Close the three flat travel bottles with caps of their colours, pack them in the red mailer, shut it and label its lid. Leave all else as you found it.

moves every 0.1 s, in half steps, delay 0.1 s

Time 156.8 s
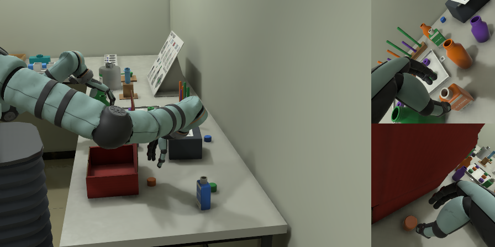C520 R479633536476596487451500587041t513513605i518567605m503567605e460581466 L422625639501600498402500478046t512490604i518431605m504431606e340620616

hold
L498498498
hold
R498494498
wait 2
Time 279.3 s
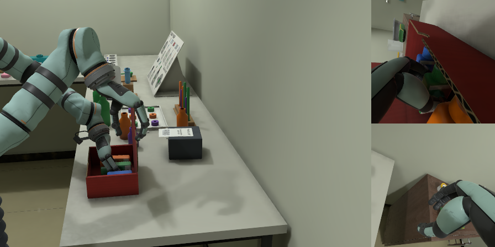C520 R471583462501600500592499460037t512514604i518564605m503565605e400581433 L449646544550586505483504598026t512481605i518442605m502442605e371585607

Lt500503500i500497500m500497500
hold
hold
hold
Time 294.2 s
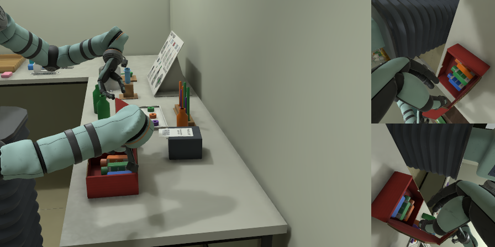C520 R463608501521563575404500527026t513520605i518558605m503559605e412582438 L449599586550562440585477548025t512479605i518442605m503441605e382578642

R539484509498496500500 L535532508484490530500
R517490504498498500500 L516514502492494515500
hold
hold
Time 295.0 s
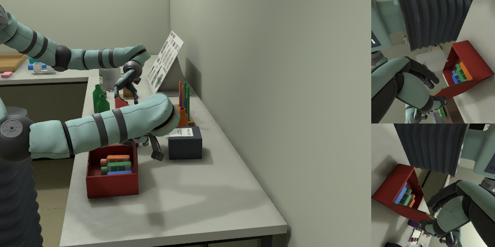C520 R470605503518565574403500524026t513520605i518558605m503559605e418578442 L456605588541564436584500554025t512479605i518442605m503441605e387578638

R495508511 L500508488
R493518521 L501518478
R493522525 L502522471
R493522525 L502522471
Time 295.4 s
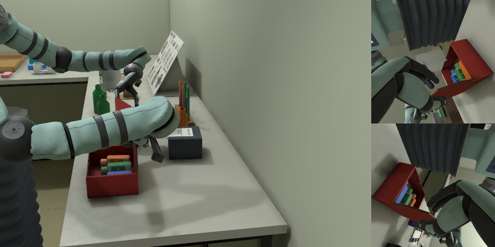C520 R470608505518565574403500523026t513520605i518558605m503559605e418579444 L456607585541564435584500554025t512479605i518442605m503441605e388580636

R493520523 L503522473
R494516519 L501518478500502500500
R495508511 L498508488
L498500496
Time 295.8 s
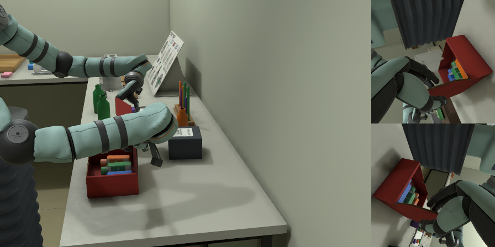C520 R469613510518564574403500523026t513520605i518558605m503559605e417582448 L457613580541564435585500553025t512479605i518442605m503441605e389583632

R498496500502500498500
Rt500503500i500497500m500498500 Lt501496500i500503500m500503500
R498498500500500500500t500505500i500495500m500496500 Lt501494500i500505500m500505500
Rt500505500i500495500m500496500 Lm500505500
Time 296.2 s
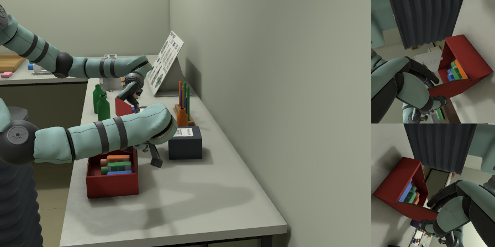C520 R469613511518564575403500524023t513521605i518557605m503558605e417583448 L457613579541564435585500553022t512478605i518443605m503443605e390583632

Rt500505500i500495500m500495500 Lt500495500i500505500m500505500
Rt500504500i500495500m500495500 Lt500496500i500505500m500505500
Rt500504500i500495500m500495500 Lt500496500i500505500m500505500
Rt500504500i500494500m500495500 Lt500495500i500505500m500506500
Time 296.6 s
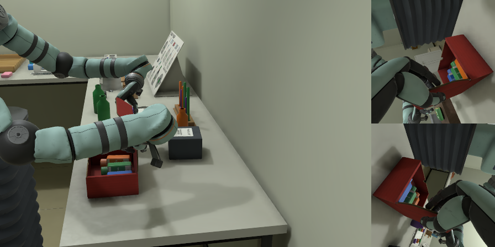C520 R469613511518564575403500524012t513527605i518551606m503552605e417583448 L457613579541564435585500553010t513472605i518449605m503449606e390583632

Rt500505500i500494500m500495500 Lt500495500i500505500m500506500
Rt500505500i500494500m500495500 Lt500495500i500505500m500500499
Rt500505500i500495500m500495500 Lt500500499i500506500m500499499
Rt500503499i499497499m500499499 Lt500496498i500502499m500504498
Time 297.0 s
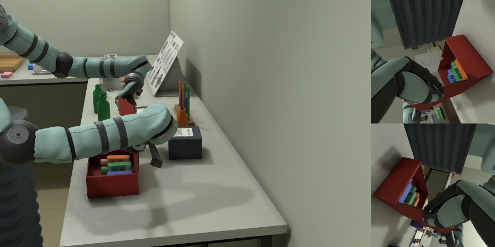C520 R469613511518564575403500524003t513531605i518545606m503548606e417582448 L457613579541564435585500553003t513468605i518454606m503451606e390583632

Rt501507497i499496497m501498498 Lt501492497i500504498m500506499
Rt501511495i499495497m501497497 Lt501487496i499505497m500506499
Ri500494497
Rt501511496m500496499 Lt501489496m501505498
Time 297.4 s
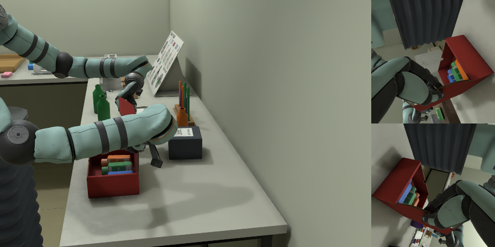C520 R469613511518564575403500523000t513532604i518544605m504547605e417583448 L457613579541564435585500553000t513467604i517456605m503453606e390583632

R496496499t501510497i499493497
hold
hold
hold
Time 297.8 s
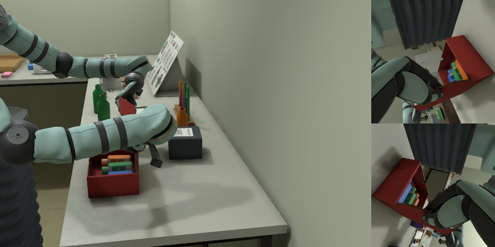C520 R469613511518564575403500523000t512532604i517543605m504547605e417583448 L457613579541564435585500553000t512467604i517456605m504453606e390583632

hold
R496498499500502500500 L496496499500496500500
R488498500500514500500 L489496495500486500500
R478496501500526500500 L481498492500474500500
R472494504500534500500 L474496487500466500500
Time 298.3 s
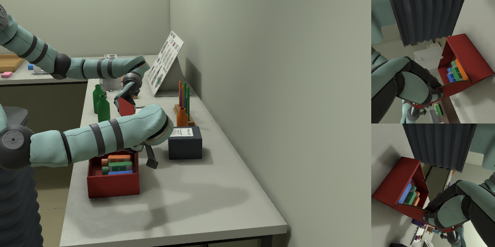C520 R467613511523564573405500531000t512532604i517543605m504547605e415584447 L456613579545564438580500559000t512467604i517456605m504453606e387584633

R472496506500536500500 L474496485500464500500i500504498m500506497
R473496510502536500500e442542491 L477498481500464500500
R474496515502538500500t502511496i500495498 L481498478500464500500
R476498519500538500500 L483498474498462498500
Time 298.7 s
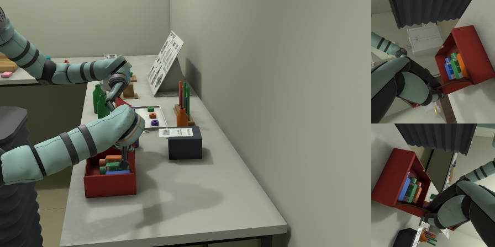C520 R462613512545564562419500558000t513532604i517542605m504545605e399595441 L451613576562565456558500581000t513468604i517457604m504455604e372592635

R477500523502536500500 L482498472498462498500i500502499m500502499
R477500523502536498500 L484500472498464498500
R477502523502536498500 L486502472498466498500
R477504523504534498500 L486504472499466496500e459536463
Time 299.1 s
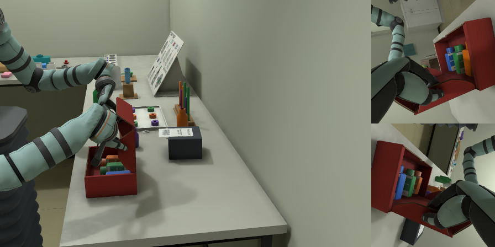C520 R458613515559564549436501577000t514532604i518543605m504544604e390601442 L449613572572564472537500593000t513467604i517455605m504456604e363597633

R477506523503532496500 L486506472499468494500i500506498e458538453
R478508521503528494500t500510497m500501500 L487508473497472494500
R478510519505522493500 L485512476497476492500
R478514515505518493500m500499500 L483514480499480492500
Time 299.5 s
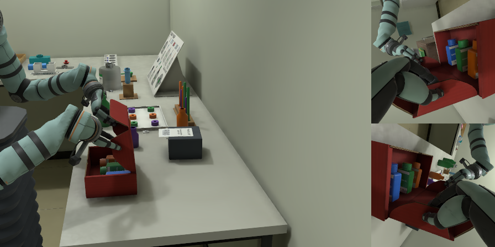C520 R453615519572559535457500590000t514533604i518545605m504545604e374609449 L445615566580560490512500599000t514466604i518454605m504456604e351606621

R481512510503516494500e446518535 L484512484501484494500
R489508507501510496500 L491508489499492496500
L497504494500498498500
hold
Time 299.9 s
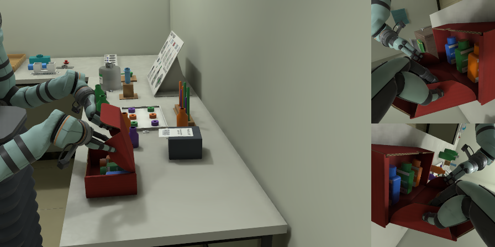C520 R450617520577556530464500593000t514533604i518545606m504544604e366611453 L443617564582556496504500600000t514466604i518454605m504456604e345609615

hold
R494508501502496498500 L494510497500504498500
R486518498501492494500 L484518498499508494500
R481522496503490492500 L480522499501510492500
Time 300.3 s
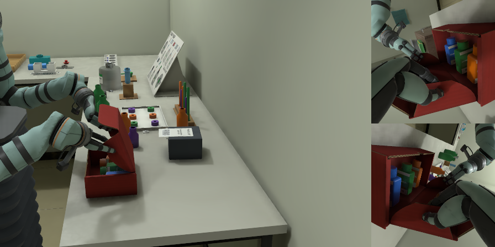C520 R449618520578554532462500593000t514533604i518545606m504544604e364611452 L441618564584554494507500600000t513466604i518454605m504456604e343608616

R481524496503488492500 L481524496501512490500
R484526498503486494500 L484526498499514490500
R488526498503486494500t499509497i499492497m500500499 L486526500499514492500
R488526498505484491500 L488528500499516492500e493490521
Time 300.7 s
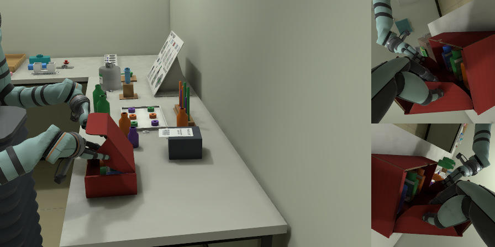C520 R445623519578548540454500589000t513533604i518545606m504544604e360610448 L438623564587547487515500599000t513466604i518454605m504456604e339606621

R490526497505484491500 L488528502499516492500
R491526495503486494500 L490526503499516492500
R494522497503486494500 L492524503497516492500
R496514501 L496514502
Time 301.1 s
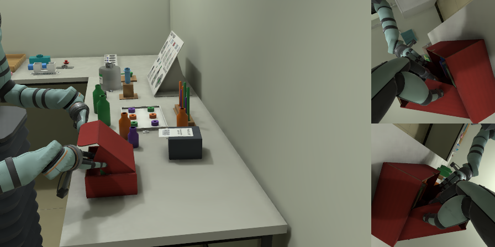C520 R443628518577542548447500585000t512532604i517545606m504544604e359610446 L436628565588542477525500597000t513467604i518453606m504456604e338604624

L500506500500504500500
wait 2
Rt502508497i500494498
Rt501503499i500498499 Lt502491497m500501500
Rt500499500i500501500m500501500
Rt500499500i500502500m500502500
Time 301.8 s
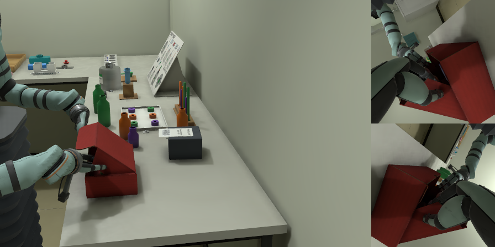C520 R443629518576541550445500583001t511531604i517546605m504544604e359610445 L435629565588541475527500596000t512467604i518454605m504456604e338604626

R500500502t500499500i500502500m500503500
Rt500498500i500503500m500503500 Li499509496
Rt500496500i500506500m500505501 L500500498
Rt501496500m500505501
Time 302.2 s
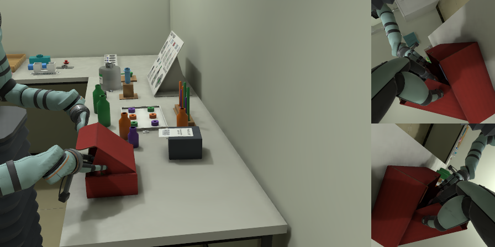C520 R443629518576541551444500583009t511527605i517549605m504548604e359610445 L435629565588541475527500596000t512467604i518454605m504456605e338604626

Rt502497500m500504501
hold
hold
Rt502501500m500501501
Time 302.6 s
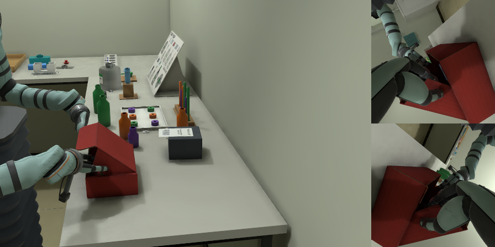C520 R443629518576541551444500583016t512523605i517553605m504552605e359610445 L435629565588541475527500596000t512467604i518454605m504456605e338604626

R496496499
R477496497502498500500t501502499
R457498491t501500499i500503500m500503500
R444496487500498500500t501494499i500509500m500509500 Lt503491497i499508497m500502499
R445492477498494502500t500487499i500514500m500513500e457488477
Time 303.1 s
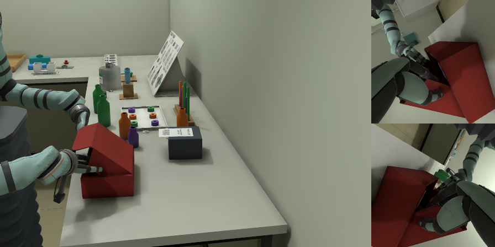C520 R438629517575541552444500583018t513522605i517553605m504553606e355609444 L435629565588541475528500596000t512467604i518455605m504456605e338604626

R471484447497480510500t500483500i500517500m500515500
R502470423494464517500t499485500i500515500m500515500
R529442446487446524500
R545416488480434531500t499496500
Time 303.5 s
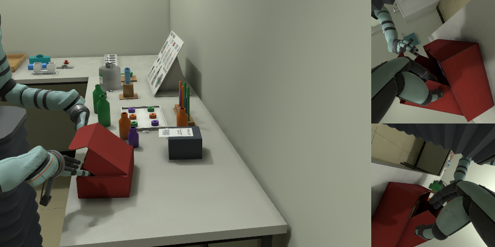C520 R431626507564547561432498573051t513507604i517571606m504570606e357603431 L435629565588541475528500596000t512467604i517455605m503455605e338604626

R548408526473430528500
R539416555469430522500
R517444587465434511500
R496474607466440498500
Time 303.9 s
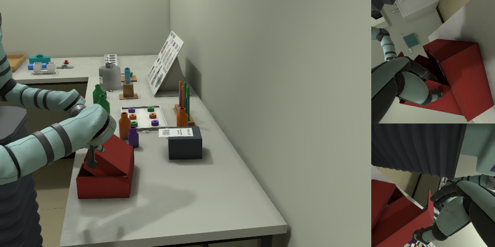C520 R439608514512571569404491526060t512503604i517575606m504575606e410581433 L435629564588541475528500596000t512466604i517455605m503455605e338604626

R482492611471450492500
R479502604475458491500 Lt504492498
R484508577481468494500
R492514547490480501500
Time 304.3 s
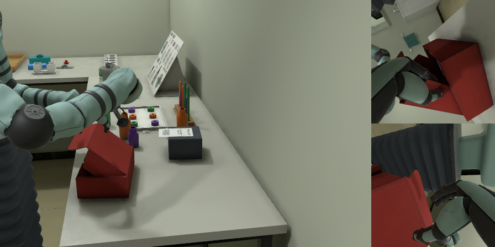C520 R435608536492585553401497490060t512503604i517575606m504575606e427573458 L435629565588541474528500596000t512466604i517455605m503455605e338604626

R501522524495490509500
R507528509496498515500
R508528501496500517500
R506524499498500516500 Lt503494498i500506498
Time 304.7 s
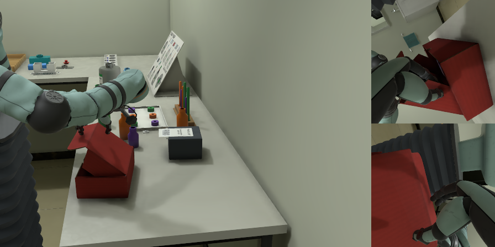C520 R435614541481586547402488483060t512503604i517576605m504575606e428573468 L435629565588541475528500596000t513466604i517455605m503455605e338604626

R502514500i501499500 Lt501498499i500502499m500501499
Lt500501500i500499500m500499500
R500502498500502498500 Lt500501500m500499500
Ri502496500 Lt500502500i500498500m500498500
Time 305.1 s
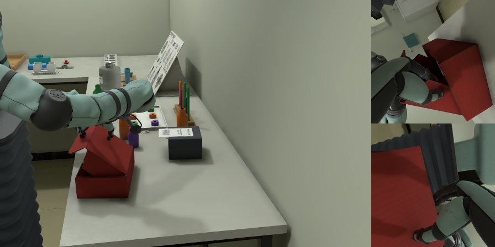C520 R436616542475585547403481483061t512503604i517578605m504575606e428573470 L435630565588541474528500596001t513467604i518453605m503454605e338604626

Ri502495500 Lt500503500i500498500m500497500
Ri502494501 Lt500505500i500495500m500494500
Lt500505500m500493500
Ri502493501 Lm500494500
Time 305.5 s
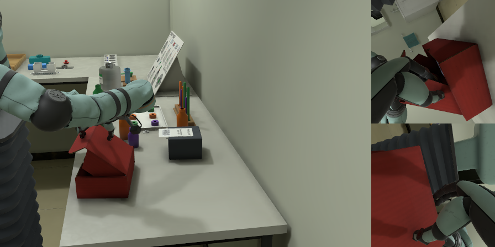C520 R436616542476585547403481484061t512503604i517579605m504575606e427573470 L435630565588541474528500596008t513471604i518450605m503450605e338604626

Lm500496500
Ri502492501
Ri502492501
Ri502491501 L496496497m500500501
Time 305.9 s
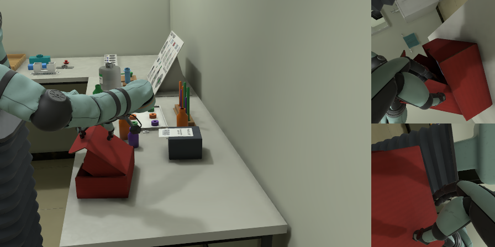C520 R436616542475585547403481484061t512503604i518578605m504575606e427573470 L435630565588541474528500596014t513473604i518448605m503445605e338604626

L477496495
Ri501490501 L457496491t500504501i500496500m500497501
L444496491t500510501i500490500m500490500
L443494499501498504500t500515500i500486500m500484499
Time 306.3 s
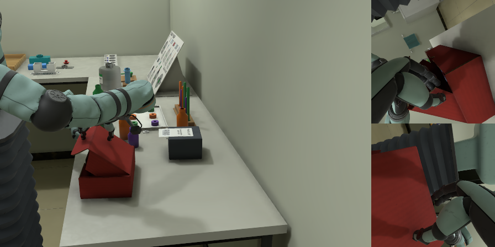C520 R436617541476585547403481484058t512503604i519572606m504575606e427573470 L428629564588541475528500596021t513477605i518444605m503442606e331602626

L456486532504494514500t500517500i500483500m500484499
Ri500497500 L476476564507490525500t500518500i500482500m500484500
R500498500500500500500i500499500 L518470576509484539500t500519500i500482500m500485500e536468558
L558468573509478551500t500514500i500487500m500488500e588472557
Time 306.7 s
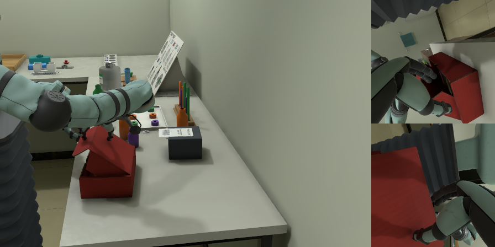C520 R436616541476585547403482484058t512503604i519571606m504575606e427573470 L423626575580558483520500598064t513498605i518422606m503421606e329596635

Ri499501500 L587466562508474560500t500508499e634468553
L602466543506474562500e660460538
Ri499501499 L611476514504474562500t500502500e675458510
Ri500501499 L611486484502472560500e673462478
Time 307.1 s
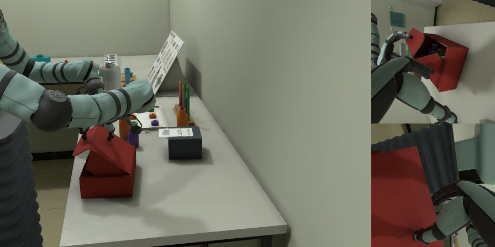C520 R436617542476585547403482484058t512503604i518573606m504575606e427573470 L441621586552585498504501600079t513506604i518415606m503415605e353590643

Ri500501500 L596498449499476553500
Ri500501500 L581508421497480543500
Ri500501500 L569518407497484537500
L560524402494486533500
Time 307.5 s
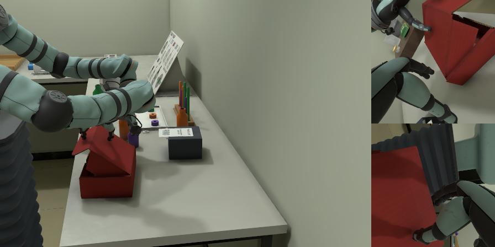C520 R436617542476585547403482484059t512503604i518575605m504575606e427573470 L463624572512599502485499599080t512507604i518415606m503415605e393583628

Ri500501500 L542532400495488523500
L522540400497494510500
L507536416498498502500
L498528438
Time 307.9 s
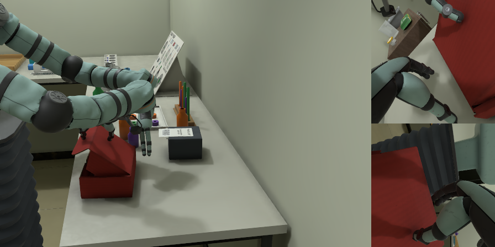C520 R436617541476585547403482484060t512503604i518576605m504575606e427573469 L469632552499600501480499598080t513507604i518415606m503415605e404583610

L491522459
L487514477
L484510488
R498498500 L483510492
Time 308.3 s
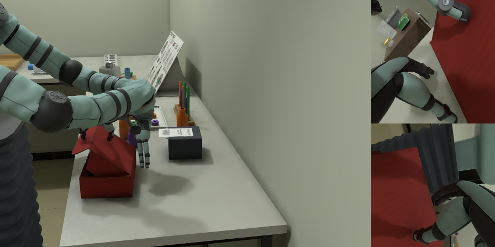C520 R436617541476585547403482484060t512503604i518576605m504575606e427573469 L468636546500600500480499598080t513507604i518415606m503415605e404585606

Ri500500501 L481508494
L481506496
hold
hold
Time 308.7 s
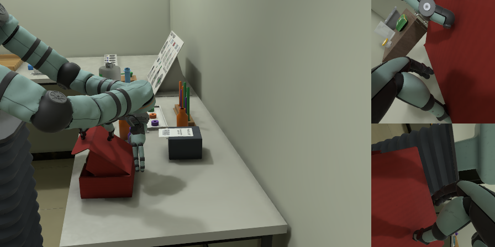C520 R436617541476585547403482484060t512503604i517577606m504575606e427573470 L464638545500600500480500598080t511507604i518415606m503415605e401587607

hold
R496500499499506496500i501498500 L495498493500504500500t502500500
R493500495501510494500 L494498487500508500500
R491502493501512494500i501498499 L494496485498510500500t503499501
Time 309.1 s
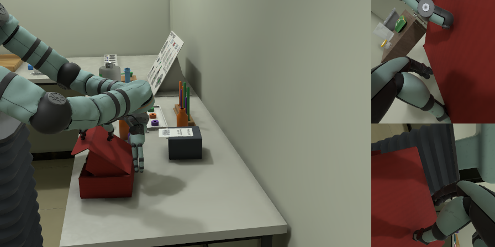C520 R436617541480585548402484487060t512503604i518576606m504575606e427575467 L464639544500600500483500599080t512508604i518415606m503415605e402587606

R491504495501512492500 L494496485498512500500
R496506497500508486500 L495496489
R498510498502504482500i500499500
R500512500502502482500
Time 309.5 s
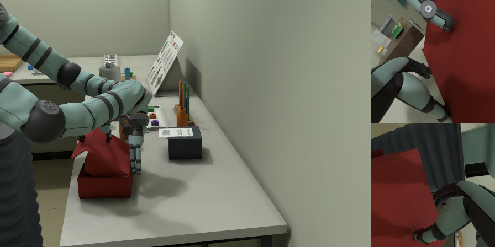C520 R435619540491586550400494493060t512503604i518577605m504575606e424578462 L463638541499600500489500599080t512507604i518415606m503415605e403586604

R500514500502500484500 Lt502499500
R502514500502500484500i500497501
R504512499500500486500
R504512499500500488500i501495501
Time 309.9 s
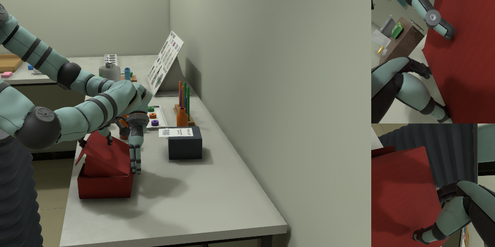C520 R436622540500586550400504494061t512503604i517579605m504576606e423580461 L463638541499600500489500599078t513506604i518415606m503415605e403586604

R504514501500500488500i501494501 Lt502501500
R506514501501500490500i501493501
R504512501501500490500
R500512500500500488500i500492500m500499499 Lt503501500i500499500
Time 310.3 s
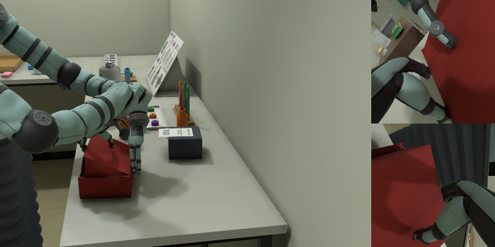C520 R437625540508586551401513494062t512503604i518578605m503577605e421582460 L463638541499600500489500599079t512507604i517415606m503415605e403586604

R496514501500500484500m500498499
R494514501500500482500i500492500
R494512499502500482500i500492501m500498500 Li501499499
Lt504500500
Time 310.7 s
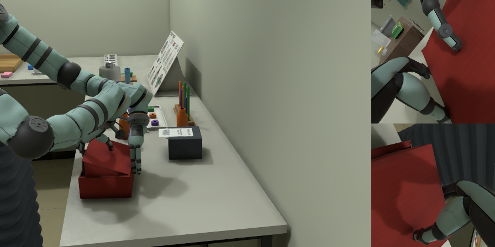C520 R436628540518584551403525494061t512503604i518576605m503576605e418585458 L464638541499600499489500599080t512507604i517415606m503415605e403586604

Li501499499
R500500502 Li501498499
Rm500499501 Lt504500500i501497498
Li501497498
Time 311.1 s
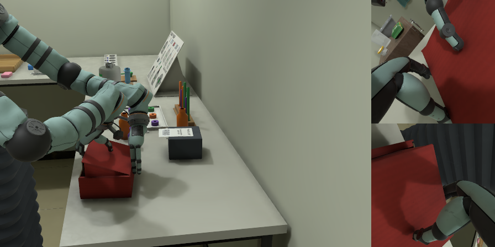C520 R436628540519584552404526494060t512503604i517576605m503575605e418585458 L464638541499600499489500599079t512507604i517416606m503415605e403586604

R500498500499500504500i501493500 Lt504500500i502497497
R498500500498500514500 Li502495497
R496502501499500522500 Lt505499500i502495497
R496504501499500524500m500501500 Li501495498
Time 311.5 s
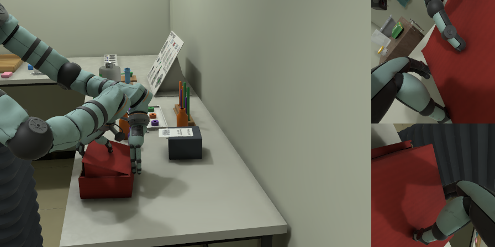C520 R436629540512585551402518493059t512502604i518574605m503575606e419584459 L464638541499600499489500599079t513506604i518414604m503415605e403586604

R498506500499500526500
R498508500498500529500t503503501 Lt504499500i501499500
R496506502497500525500i500495501 Lt504498500
R496498502498500516500t505504501 Lt504497500i500500501
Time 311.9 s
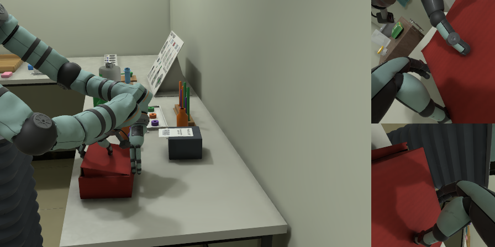C520 R435630540495587550400498494062t509500604i519574605m503576606e421583463 L464638541499600500489500599079t513505604i518412603m503415605e403586604

R490490501499500510500t506505501 Li500502501
R478484501499500508500t506504501i499498500 Li500502502
R468484500499500508500t503506501m500498500 Lt503499501
R462490499499498510500t500501500i499504499m500500499 Lt500501501i499502501
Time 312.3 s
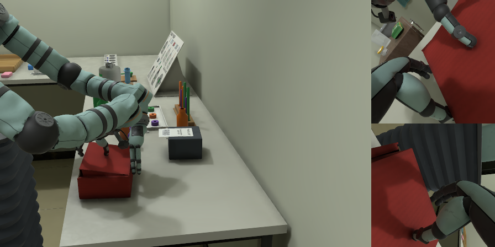C520 R431628540490586549400492494057t514504605i518572606m503576606e420583462 L463638541499600500489500599076t516503604i518412605m503415605e403586604

R463496497499498508500 Lt499501500
R473502497501500506500t499499500m500501500 Lt497503500
R484508500501500504500t501501500 Lt497503500
R492512501
